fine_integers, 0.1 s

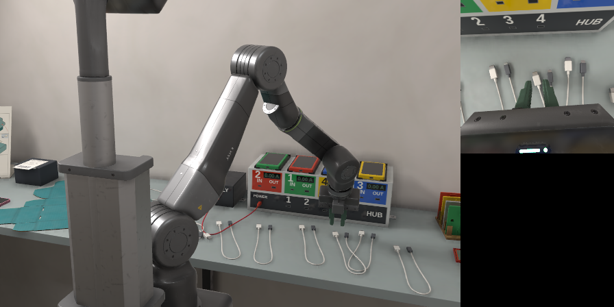R 559 -328 55, 43 4 -90, 7 -100 -1, 20. Base. Camera -848 -440 641, 92 29 -27, 31 -95 1
55854,-32837,5524,-30412,-1011,-6891,1990,0,0,0

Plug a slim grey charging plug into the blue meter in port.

55244,-35613,5312,-30500,-1143,-6826,1990,16,0,-1
